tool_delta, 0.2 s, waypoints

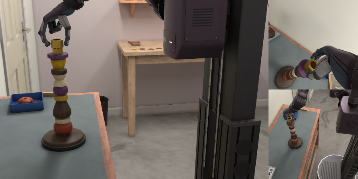R -226 166 976, 1 100 0, -100 1 1, 41, tips 13 12 104, 20 65 105, 5 65 105, -8 34 50, -18 33 46. Base. Camera 1359, 0 30 95, 100 0 0

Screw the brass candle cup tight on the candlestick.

R498501500500501442499t500501500i500500500m500500500r500500501l500500504 B500500500
